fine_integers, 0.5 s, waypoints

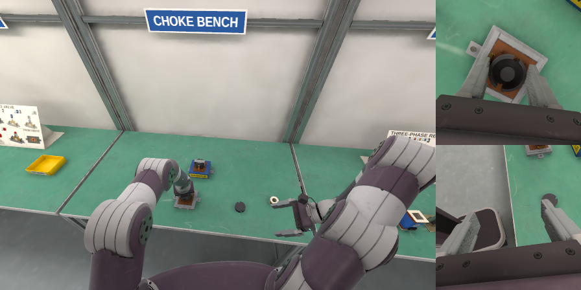R 294 -251 226, 17 77 -62, 98 -17 5, 94. L 535 132 53, 29 6 -96, 16 -99 -1, 55. Base. Camera 25 -7 889, 72 -5 -69, -7 -100 0
29371,-25069,22636,-18439,-15870,-9494,9400,53519,13167,5325,-30632,-2500,-4626,5547,0,0,0

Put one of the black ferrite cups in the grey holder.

29302,-24983,22677,-18439,-15879,-9495,9400,53590,13129,4175,-30692,-2676,-4620,4778,-11,-3,0
